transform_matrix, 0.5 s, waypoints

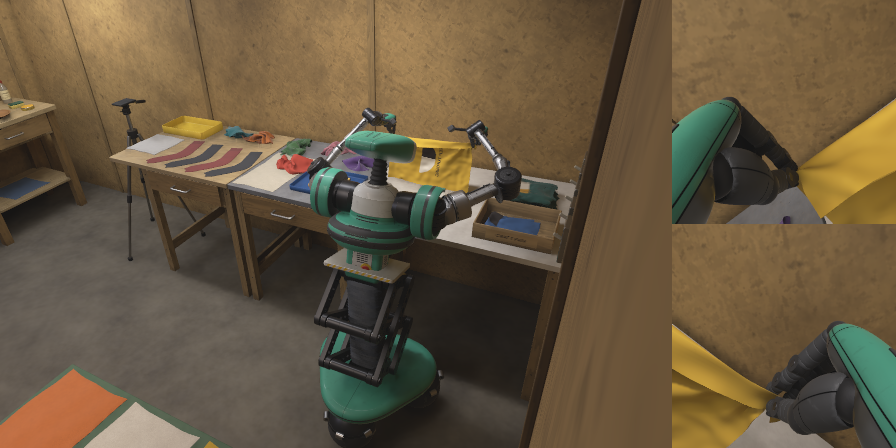R 714 -198 262, 41 7 -91, 90 13 41, 0, tips 14 36 126, 22 50 126, 1 52 127, -13 47 122, -27 49 109. L 714 190 261, 40 -5 -91, -90 13 -41, 0, tips 14 -42 125, 17 -51 125, 6 -45 63, -10 -43 56, -22 -42 51. Base. Camera -1395 -652 1164, 74 42 -53, 46 -89 -5
right matrix: -0.141 0.903 0.407 0.714 0.990 0.125 0.065 -0.198 0.008 0.412 -0.911 0.262; gripper: 0.000; thumb: 0.014 0.036 0.126; index: 0.022 0.050 0.126; middle: 0.001 0.052 0.127; ring: -0.013 0.047 0.122; little: -0.027 0.049 0.109
left matrix: -0.138 -0.904 0.405 0.714 -0.990 0.128 -0.052 0.190 -0.005 -0.408 -0.913 0.261; gripper: 0.000; thumb: 0.014 -0.042 0.125; index: 0.017 -0.051 0.125; middle: 0.006 -0.045 0.063; ring: -0.010 -0.043 0.056; little: -0.022 -0.042 0.051
base: 0.000 0.000 0.000

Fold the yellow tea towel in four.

right matrix: -0.140 0.943 0.302 0.677 0.990 0.131 0.048 -0.198 0.006 0.306 -0.952 0.205; thumb: 0.019 0.073 0.109; index: 0.018 0.030 0.117; middle: 0.005 0.039 0.120; ring: -0.012 0.047 0.121; little: -0.028 0.050 0.109
left matrix: -0.139 -0.945 0.296 0.676 -0.990 0.132 -0.041 0.191 0.000 -0.299 -0.954 0.204; thumb: 0.019 -0.075 0.108; index: 0.023 -0.020 0.108; ring: -0.011 -0.043 0.056; little: -0.021 -0.042 0.051
